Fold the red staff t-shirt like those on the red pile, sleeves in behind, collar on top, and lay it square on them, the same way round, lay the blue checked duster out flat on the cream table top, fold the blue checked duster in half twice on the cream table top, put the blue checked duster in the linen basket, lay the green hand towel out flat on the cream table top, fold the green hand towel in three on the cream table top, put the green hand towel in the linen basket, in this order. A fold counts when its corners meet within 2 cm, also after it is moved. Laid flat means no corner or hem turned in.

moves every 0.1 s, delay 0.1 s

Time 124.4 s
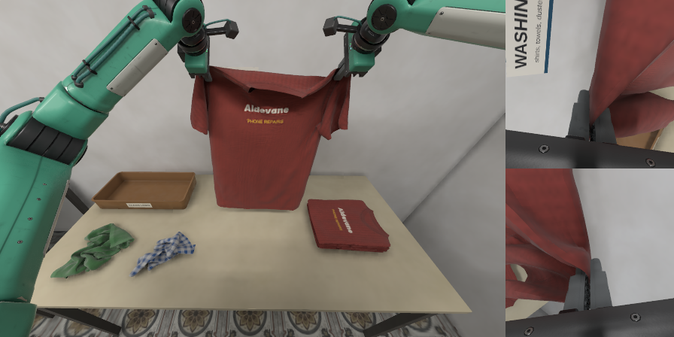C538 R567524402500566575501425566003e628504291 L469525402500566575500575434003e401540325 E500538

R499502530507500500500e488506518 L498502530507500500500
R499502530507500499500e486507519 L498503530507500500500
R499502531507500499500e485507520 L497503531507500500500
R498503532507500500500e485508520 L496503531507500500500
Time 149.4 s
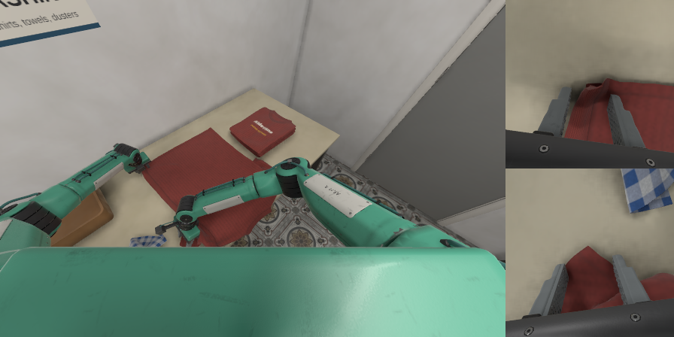C555 R431688291470591470430500571049e535606320 L356688384474593527571499570042e365603282 E500555

R501503499500500500497
L500502498500500500497
R501503500500501500497
L500502498499500501497
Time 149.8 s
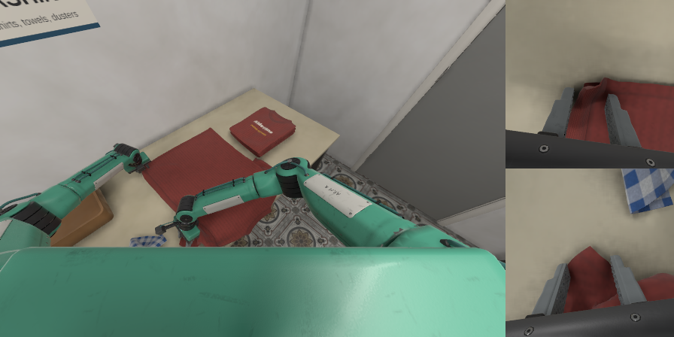C555 R431688291470590470430500571044e535606320 L356688384474593528571499570036e365603282 E500555

R502503500500500500497
L500502498499500500497
R502503500501500499497
L499502497499500501497
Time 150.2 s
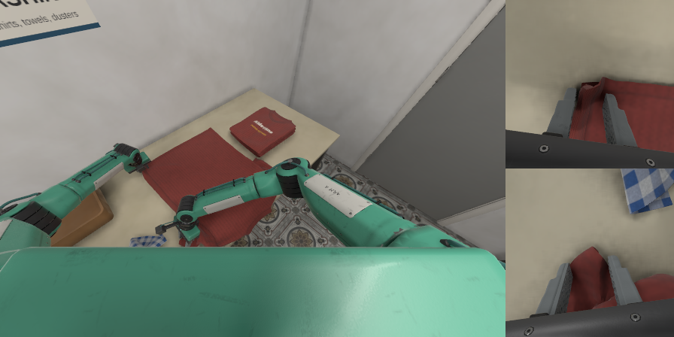C555 R431688291469590470430500571041e535606320 L356688384474593527571499570031e365603282 E500555

R502503500500500500497
R502503500500500500500 L500502498499500501497
R502503500500500499497 L500502498
L500502498499500500497
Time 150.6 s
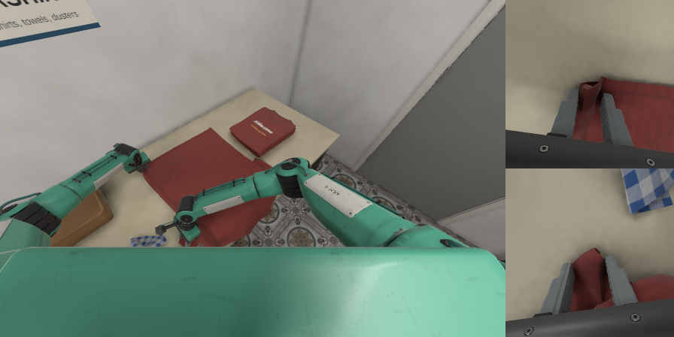C555 R431688291469590470430500571033e535606320 L356688384474593527572499570025e365603282 E500555

R501503500501500500497
L500502498499500500497
R502503500500500500497
L500502498500500501497
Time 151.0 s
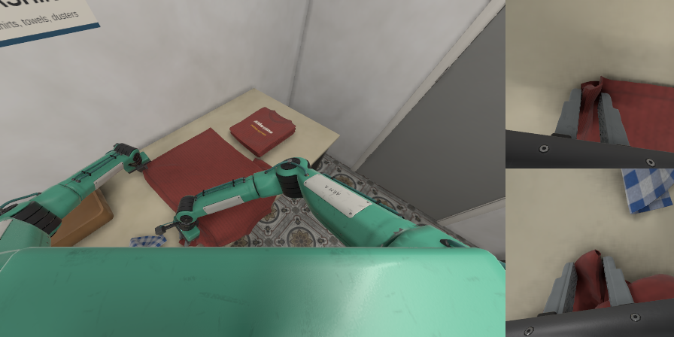C555 R431688291469591470430499571028e535606320 L356688384475593527572499570020e365603282 E500555

R502503500500501499497
L500502497499500501497
R502503500500500500497
L500502498499500500497
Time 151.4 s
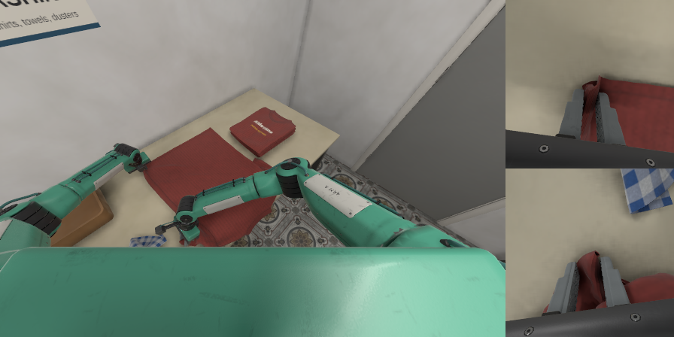C555 R431688291469590470430500572023e535606320 L356688384474593527572500570015e365603282 E500555

R502503500500500499497
L500502498500500500497
R501503500501500500497
L499502498499500501497
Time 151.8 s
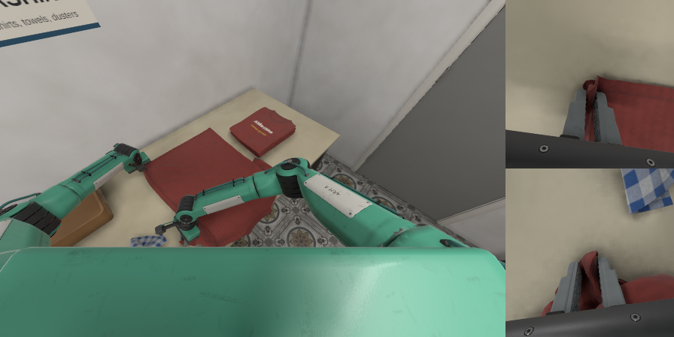C555 R431688291470590470430500571018e535606320 L356688384475593528572499570010e365603282 E500555

R502503500500500499497
L500502498499500500497
R502503500500500500497
hold
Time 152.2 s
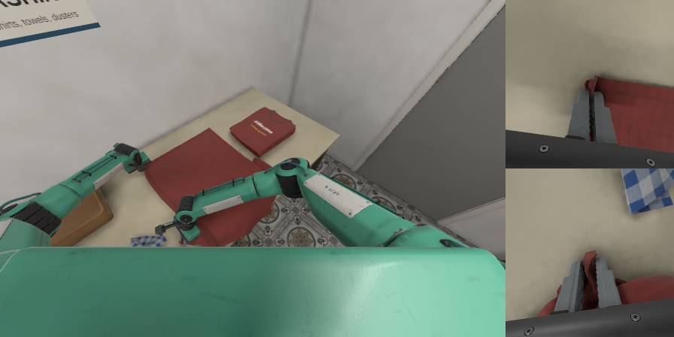C555 R431688291470590470430500571013e535606320 L356688384474593527572499570003e365603282 E500555

R502503500500500499497
hold
R502503500501500500497 L500502498500499501507
hold
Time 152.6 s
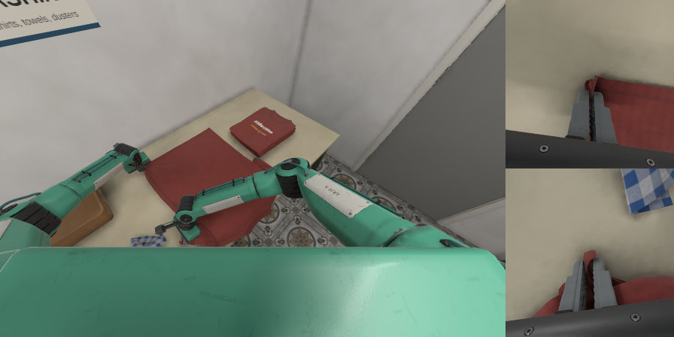C555 R431688291470590470430500571005e535606320 L356688384474593527572499570003e365603282 E500555

R502503499500501499500 L500502498500500500507
hold
hold
R500498497 L500499498499500500490
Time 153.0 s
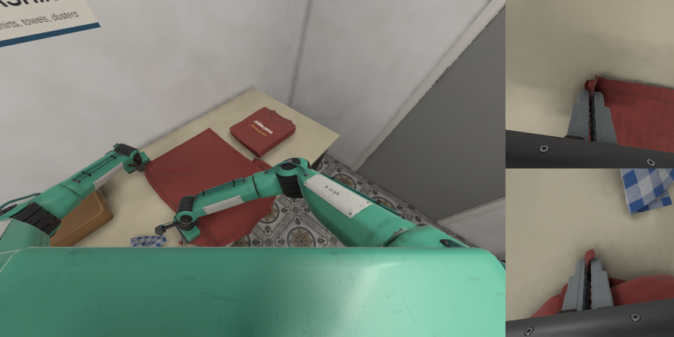C555 R431688291469591471430500572005e535606320 L356688384474593527571499570004e365603282 E500555

R498492494 L501496499
R494484491 L501492500
R493477489 L502488500
R493475488e492487504 L502486499
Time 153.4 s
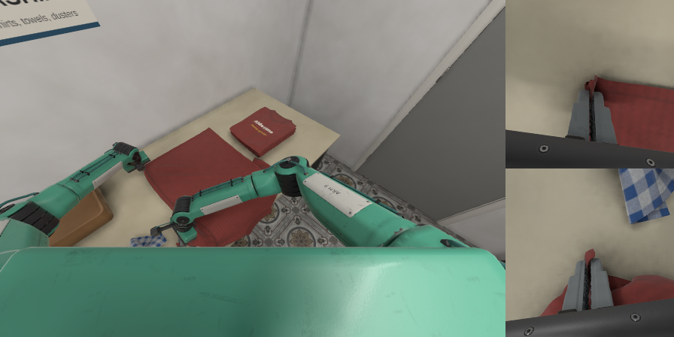C555 R430683288470591470430500572005e535605320 L356687384474593527571500570003e365603281 E500555

R493477488e491488503 L502486499
R495482491e493491502 L501489500
R496487493 L501493500
R498492497 L501496499
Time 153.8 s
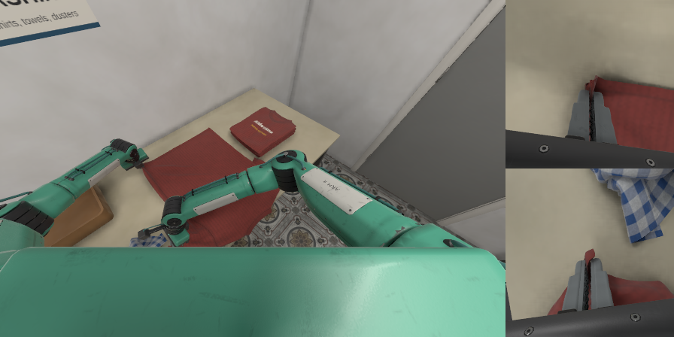C555 R427675284470591471430500572005e531600322 L357682384474593527571500570003e363601281 E500555

hold
hold
hold
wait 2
R506495503 L503497501
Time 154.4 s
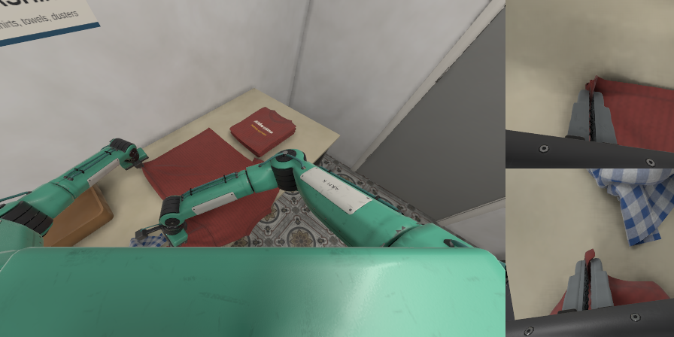C555 R426674284470591470430500572005e531599322 L357682384474593527571500570003e363601281 E500555

R511490508 L505495504
R516484514 L507493507
R519481517 L509492508
R520479518 L509491508
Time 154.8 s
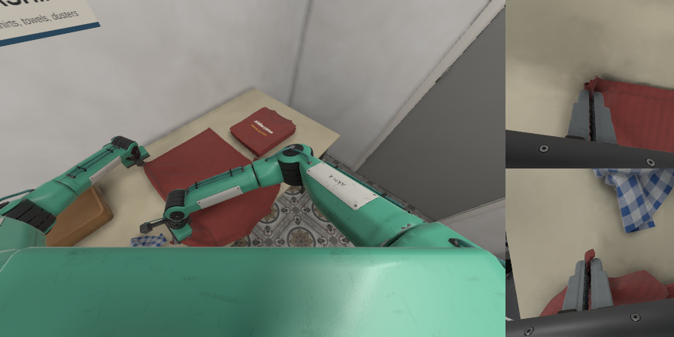C555 R431669288470591471430500572005e535597325 L359680386474593527571500570003e364601282 E500555

R520480518 L508491508
R521481520 L508492508e506498511
R521482520 L509493508
R521482521 L509493508
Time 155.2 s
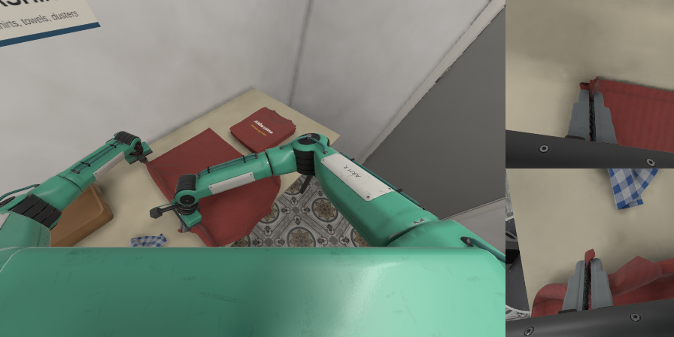C555 R440661297470591471430500572005e545592330 L362677390474593527571500570003e366601286 E500555

R522484521 L509493507
R522486522 L509494507
R522489521e522490506 L509495508
R523493523e523491505 L509496508
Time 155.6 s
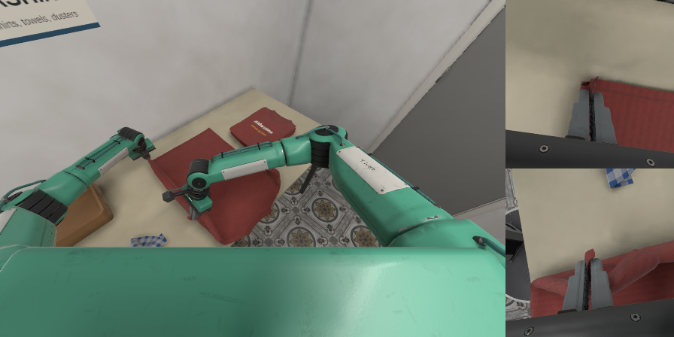C555 R449655307470591471430500572005e555588333 L365675394475593527571500570003e368600289 E500555

R524495524e523493504 L509496508
R524496524 L510497508
R524497523 L510498509
R524501523 L509499508
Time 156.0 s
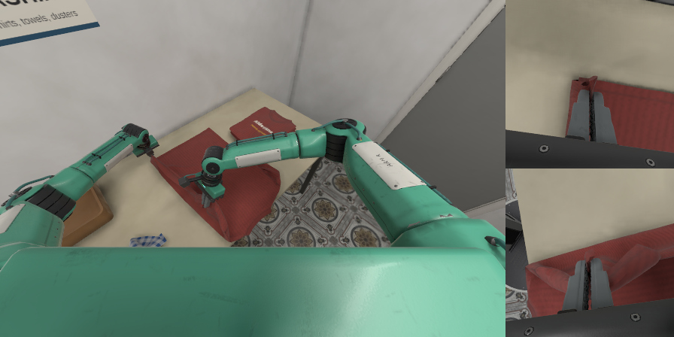C555 R458653318470591471430500572005e565584335 L369674398474593527571500570003e370601292 E500555

R524506523 L510501508
R523508523 L509502508
R523508523 L509502508
R522511521 L509502508
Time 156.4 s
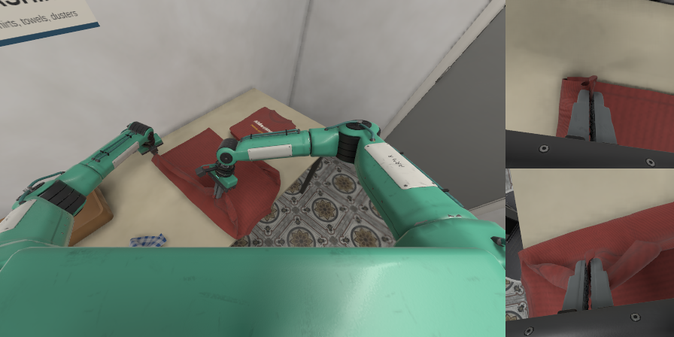C555 R467655327470591471430500572005e575584335 L372675402474593526571500570003e374602296 E500555

R521515520 L509503507
R520518519e510507496 L509505506
R520519519e508507496 L507506506
R518521518e506509496 L507507506
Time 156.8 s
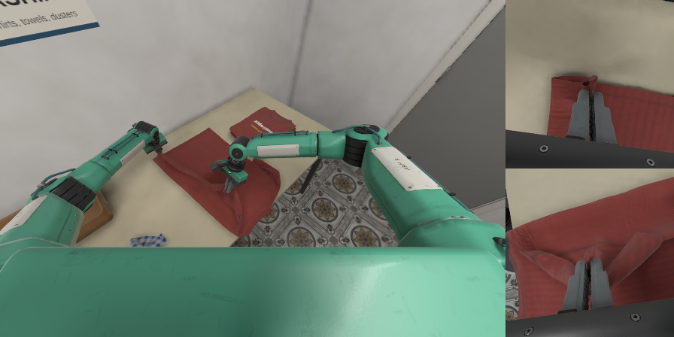C555 R476663337470591470430500572005e581587333 L376678406474593527571500570003e379603300 E500555

R517523516e504511495 L507507505
R514524513e501512495 L507507504
R511523510e499512495 L505506503
R508519507e498511496 L504505502
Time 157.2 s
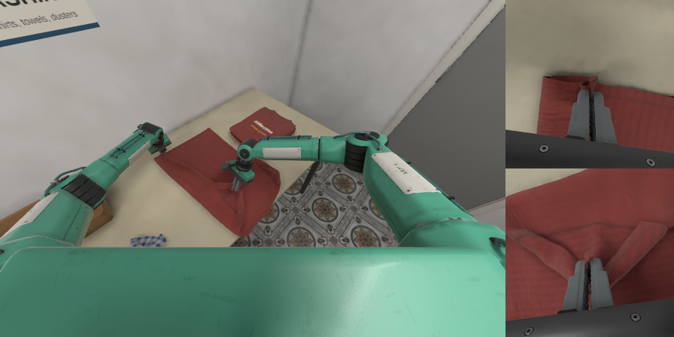C555 R483673344470591470430500572005e583591331 L378682408474593527571500570003e383605303 E500555

R506514505e497508497 L502503501
R504507502 L501501500
L501499499
hold
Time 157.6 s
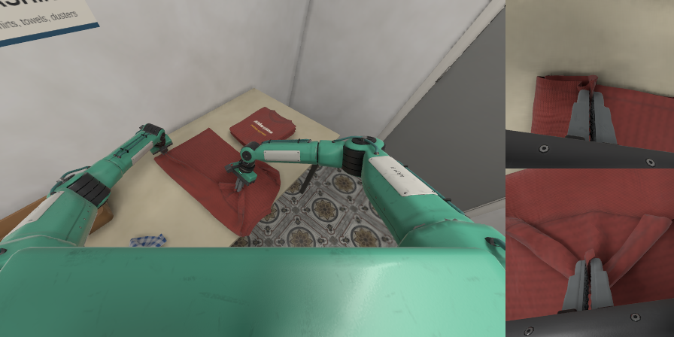C555 R485679346470591471430500572005e583594330 L379684409474593527571500570003e385606304 E500555

hold
R499495495
R496491490
R493487485
R492484481
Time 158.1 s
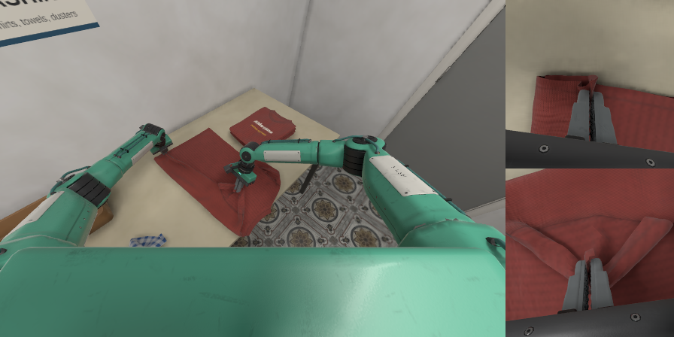C555 R484677344470591471430500572005e583594330 L379683409474593527571500570003e385606304 E500555

R491483479
R491483479
R490485479e496494503
R490488478e494495503
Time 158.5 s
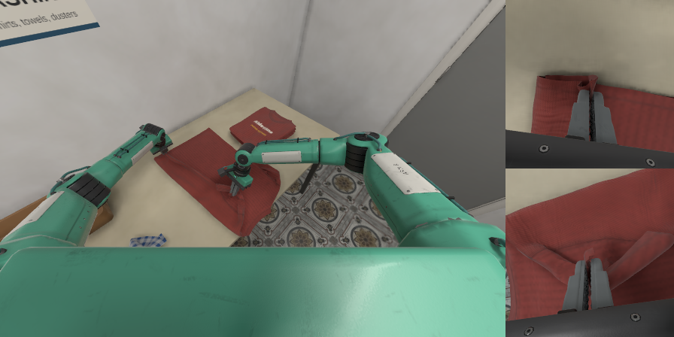C555 R480670336470591471430500572005e583591331 L379683409474593527571500570003e385606305 E500555

R489492477e493498502
R488496477e491501501
R490499479e492503500
R495502484e495504499
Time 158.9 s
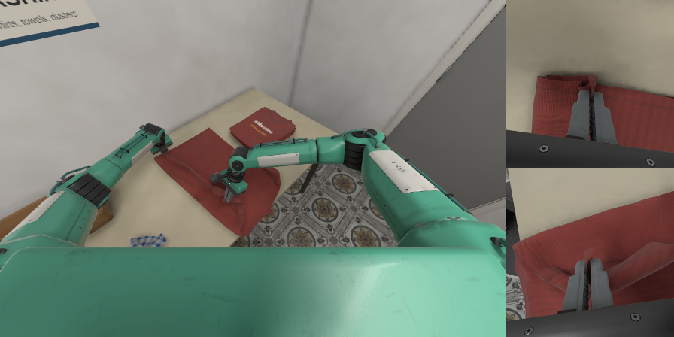C555 R475667327470591471430500572005e580590332 L379683409474593527571500570003e385606305 E500555

R503509495e500506498
R510514506
R514518511
R513519511
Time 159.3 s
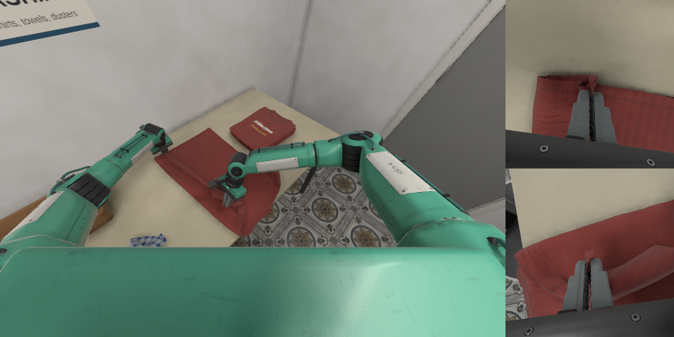C555 R475670325470591471430500572005e580592331 L379683409474593527571500570003e385606305 E500555

R512519510
R511517509
R509514507
R506511505
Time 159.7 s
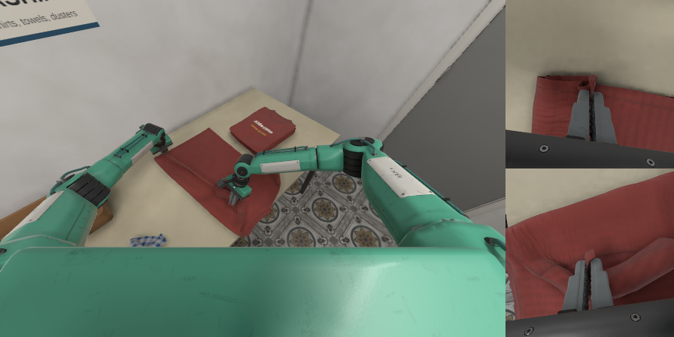C555 R480679329470591470430500572005e583596329 L379683409474593527571500570003e385605305 E500555

R504505502
hold
R501499499
hold
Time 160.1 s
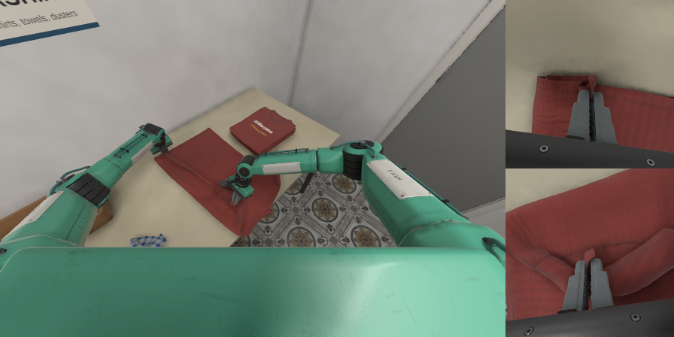C555 R481682331470591471430500572005e583597328 L379683409474593527571500570003e385605305 E500555

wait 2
R499491497499500501500
R496483494498500503500e502494502
R494474492497500504500
R493468491495500505500
